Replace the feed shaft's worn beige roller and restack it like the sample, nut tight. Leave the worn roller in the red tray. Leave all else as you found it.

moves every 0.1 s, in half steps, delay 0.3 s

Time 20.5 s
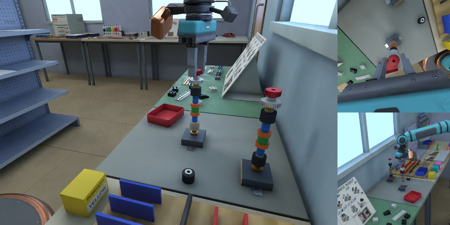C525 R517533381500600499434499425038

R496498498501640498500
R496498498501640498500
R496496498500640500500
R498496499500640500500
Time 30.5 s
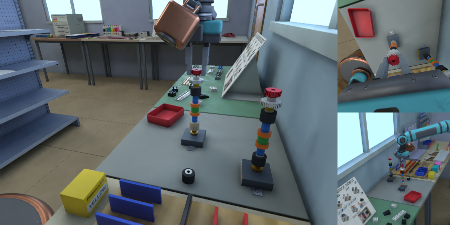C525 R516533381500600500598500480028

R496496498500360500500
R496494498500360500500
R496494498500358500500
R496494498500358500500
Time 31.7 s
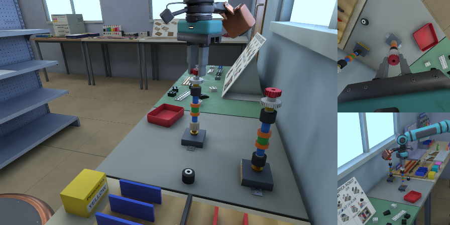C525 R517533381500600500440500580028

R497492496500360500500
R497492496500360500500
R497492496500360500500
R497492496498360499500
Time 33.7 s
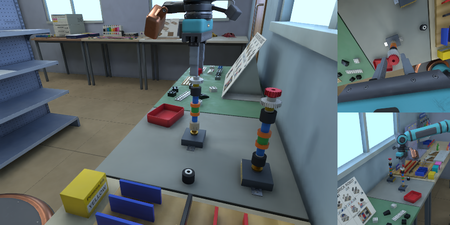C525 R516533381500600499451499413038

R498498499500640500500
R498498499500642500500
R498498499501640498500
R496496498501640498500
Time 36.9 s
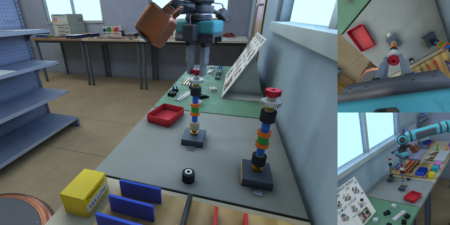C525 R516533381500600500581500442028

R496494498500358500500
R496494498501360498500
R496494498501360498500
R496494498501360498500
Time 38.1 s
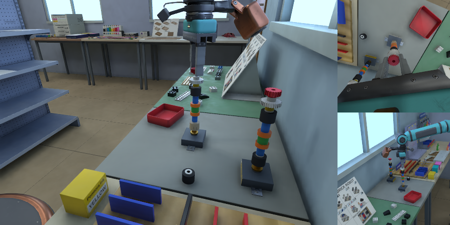C525 R516533381500600499468501595028

R496496498500360500500
R497496496500360500500
R497496496502360501500
R497496496499360502500
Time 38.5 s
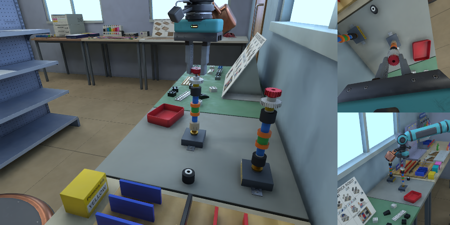C525 R516533381500600500408500540028

R496496498499360502500
R496496498497358501500
R496496498500360500500
R498496499500360500500
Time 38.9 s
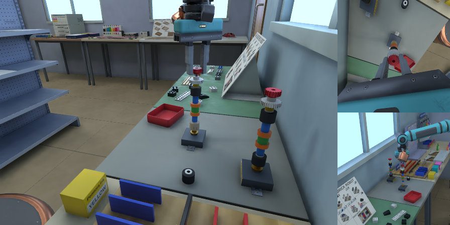C525 R516533381500600501409501459028

R498494499499368502500
R498496499497406501500
R498496499497450501500
hold
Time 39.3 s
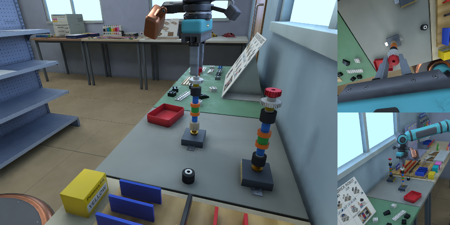C525 R516532381501600501470501405028

hold
hold
R495478502501502498500
R486462508501504498500
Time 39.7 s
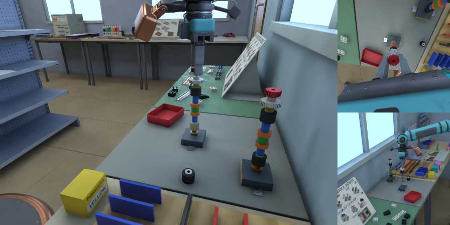C525 R516532381500600499512500401028

R460460531501514498500
R436482554500526500500
R435524569502536501500
R453564566502540501500
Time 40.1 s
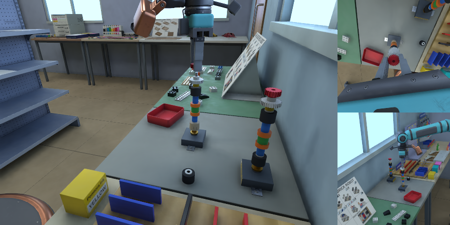C525 R515529382500600500510500401028

R483598552502538501500
R502616542502536501500
R512620536500536500500
R516622534500536500500
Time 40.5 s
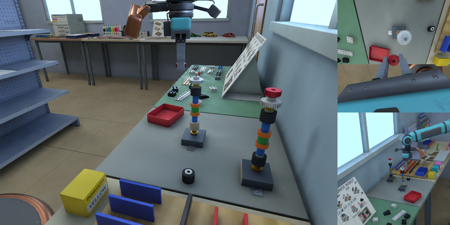C525 R506534393500600500490500401028

R517620532500536500500
R517622532503534499500
R515622531503534499500
R514618528501532498500
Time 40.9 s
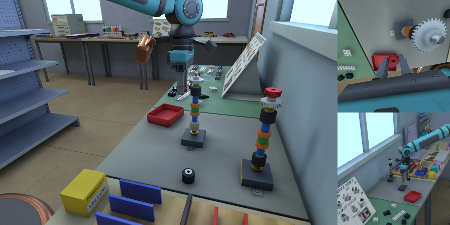C525 R508555399500600499468499405028

R509604521500522500500
R505586512500512500500
R501560503
R498536499501502498500
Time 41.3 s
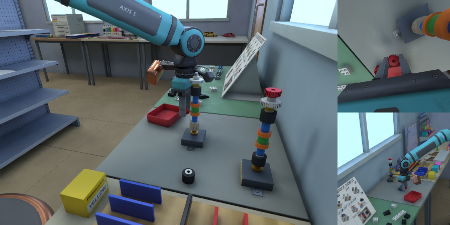C525 R511576405500600500450500413028

R498516499
hold
hold
R496510498500500500523
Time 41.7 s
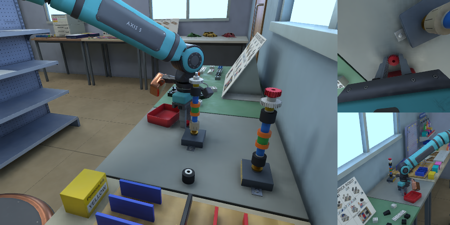C525 R512586406500600500447500415028

hold
hold
hold
R498508499
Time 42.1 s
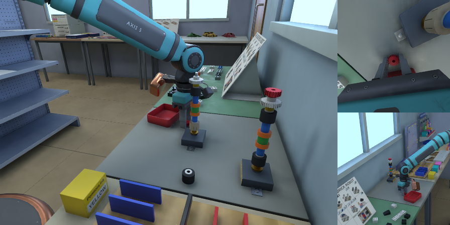C525 R512586406500600500447500415040

R498492499
R498470499
R498434495497500494500
R498398487492500489500
R497378480490500481500
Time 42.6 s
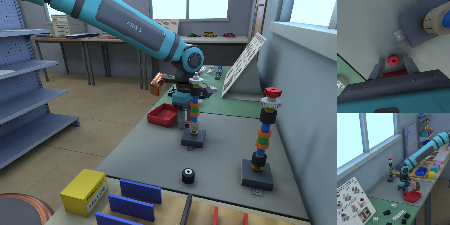C525 R512586406500600500447500415051

R498372474487500477500
R499372472484500475500
R500372470482500474500
R502372471482500474500
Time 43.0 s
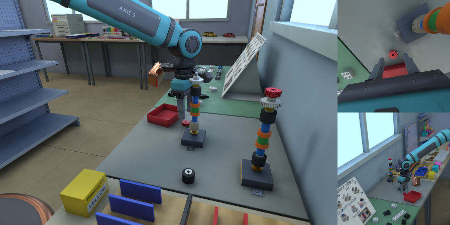C525 R512572404505600497447500415051

R500372470483500473500
R500370470483500473500
R498376465483500473500
R500406441483500473500
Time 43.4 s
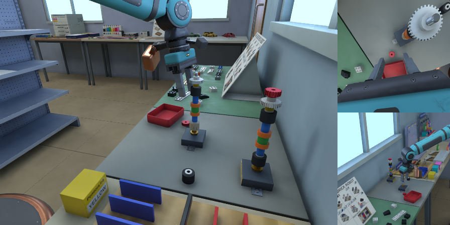C525 R512551400520597487447500415051

R504444418483500473500
R511492417486500479500
R516528436492500486500
R520546463
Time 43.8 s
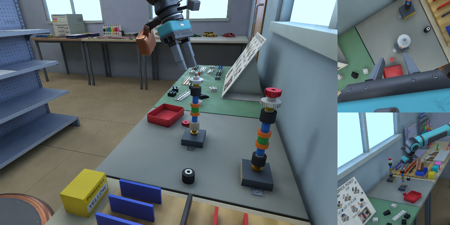C525 R513531394535591478447500415051

R519546478
R511530488
hold
hold
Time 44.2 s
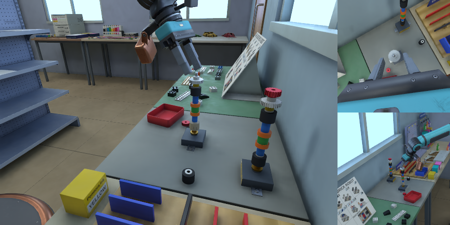C525 R515533382544586473447500415051

hold
R498496499500500500483
hold
hold
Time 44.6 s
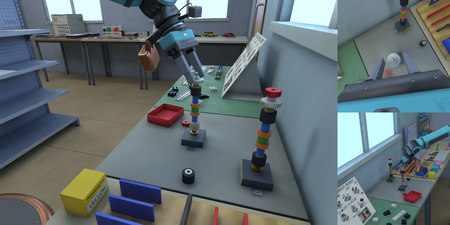C525 R517537381544586473447500415051

hold
R496494498
R496478498500500500496
R496456498
R492426498
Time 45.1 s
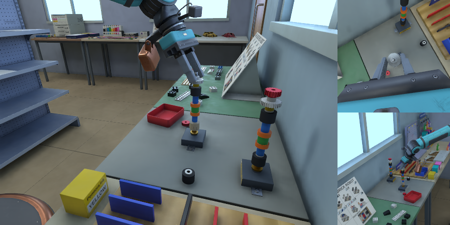C525 R517537381544586473447500415037

R482414499
R453428502
R424458506
R417484507
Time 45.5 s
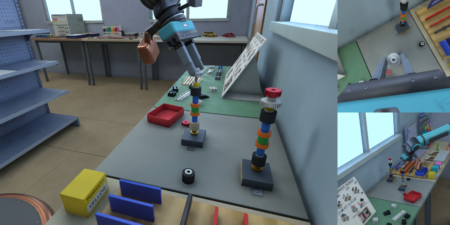C525 R517529381544586473447500415037

R426494506
R455498503
hold
hold
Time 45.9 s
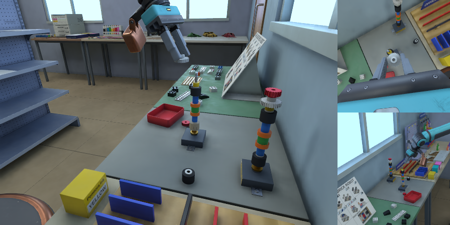C525 R506522382544586473447500415036

hold
hold
R495514493500498500500
R494534485500494500500
R492566477500490500500
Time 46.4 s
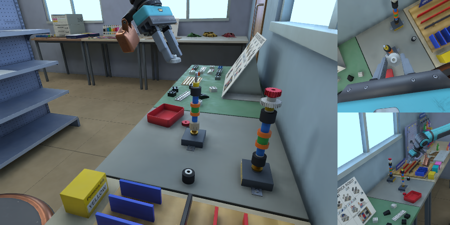C525 R502522382544586473447500415036

R491588470501486498500
R489606467500484500500
R488612464500484500500
R488614464500484500500
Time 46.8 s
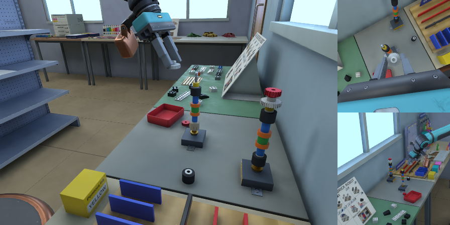C525 R501528380544586474449500414036

R488614464500484500500
R488614464502484501500
R488614464502484501500
R488612464502484501500
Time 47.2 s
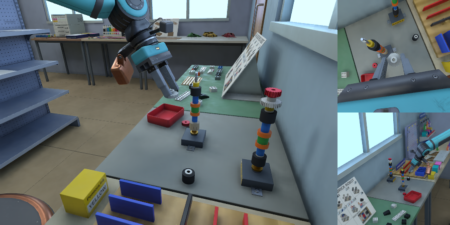C525 R500547374547586478458500409036

R488608468500486500500
R491594479500490500500
R494578490
R497554496
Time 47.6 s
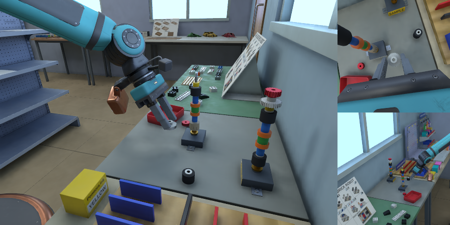C525 R498567368548586483467500406036

R498534499
R498514499
hold
hold
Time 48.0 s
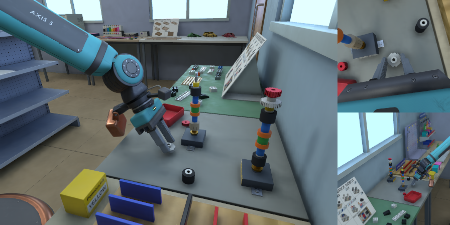C525 R498582366549586485471500404036

R498500499500500500511
hold
hold
hold
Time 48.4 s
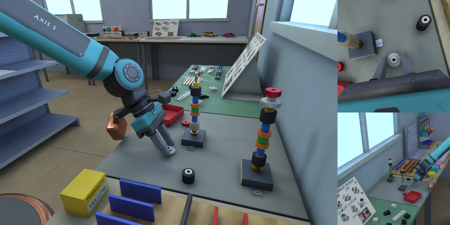C525 R498583366549586485471500404036

R496486498
R496468498
R502440505500502500500
R510416519500508500500
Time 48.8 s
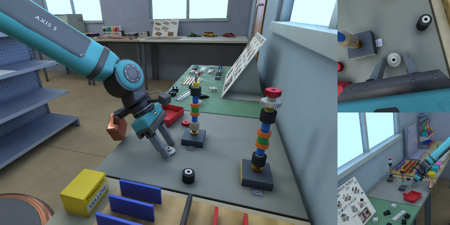C525 R498584366549586485471500404047

R518400537500514500500
R525394550500518500500
R529392556501522498500
R531392560501522498500
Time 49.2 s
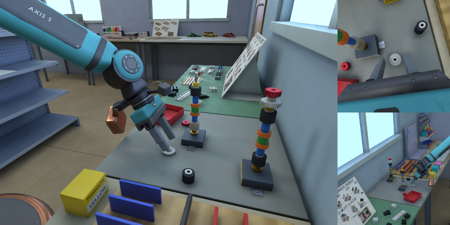C525 R498576367549586484470500405047

R531394560500522500500
R534394559500522500500
R539414542500520500500
R549450515501514498500
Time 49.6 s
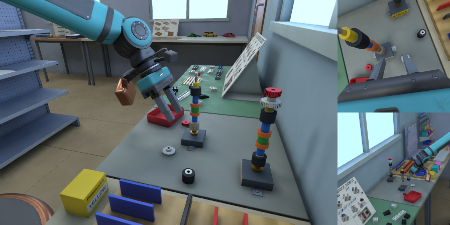C525 R503558376547586479458500409047

R553488490
R552510476
R537514479
R519508485
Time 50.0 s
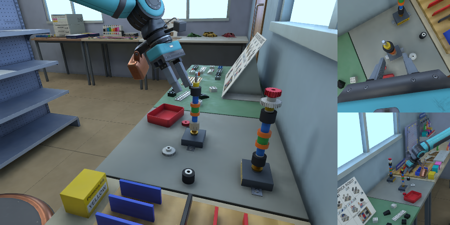C525 R510544384544586473448500415047

hold
hold
hold
R498496499500500500477
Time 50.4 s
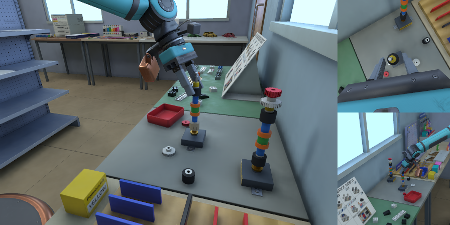C525 R517546381544586473447500415047

hold
hold
hold
R498494499
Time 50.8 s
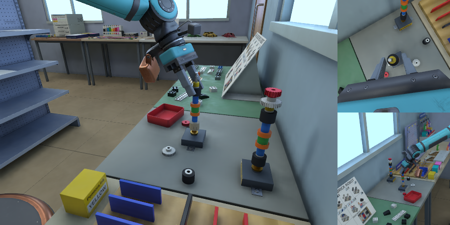C525 R517546381544586473447500415033

R498478499500502500496
R498454499
R496424498
R496402498
R496390498
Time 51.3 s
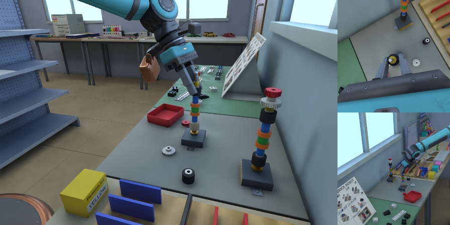C525 R517545381544586473447500415028

R493392501
R468414512
R441442525
R426470531
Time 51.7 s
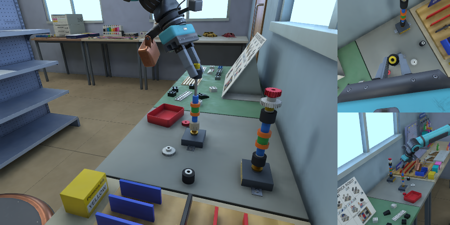C525 R517531381543586473447500415028

R431486526
R456496517
hold
hold
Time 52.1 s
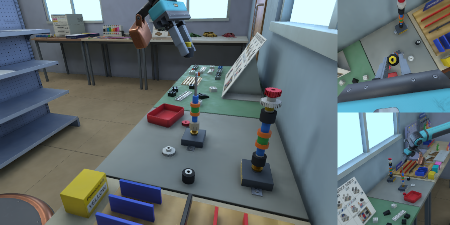C525 R510519384544586473447500415028

hold
hold
R491516500
R484538500
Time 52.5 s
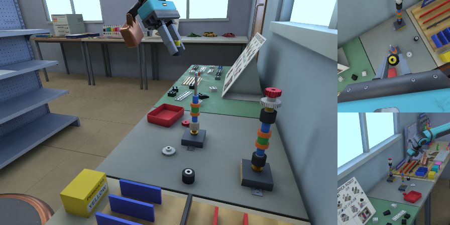C525 R505519386543586473447500415028

R473570504
R468592505
R462610507
R459616508
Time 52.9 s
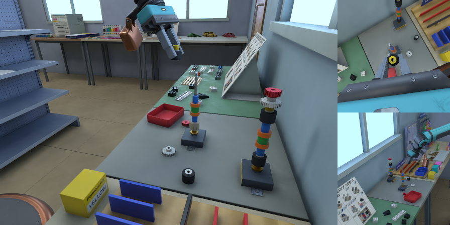C525 R503523386544586473447500415028

R458618507500498500500
R458618507
R459618505
R459616508
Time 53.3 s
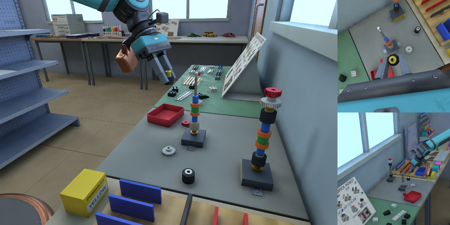C525 R497542388544586472447500415028

R460616506
R465612506
R474600502
R485582503
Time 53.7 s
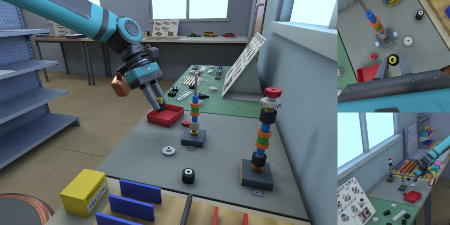C525 R491563389544585472447500415028

R493556501
R496534500
R498514499
hold
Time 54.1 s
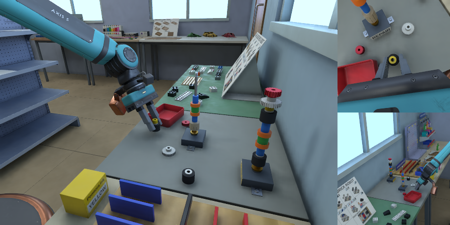C525 R487580390544586472447500415028

R498500499
hold
hold
R498498499500500500512
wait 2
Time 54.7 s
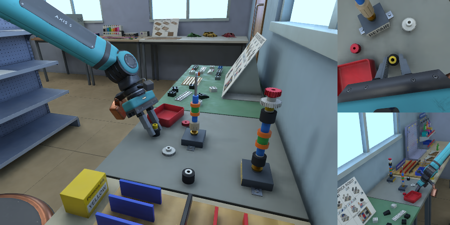C525 R487583390544586473447500415028

hold
R498486499
R498466499
R503438499
R511414497
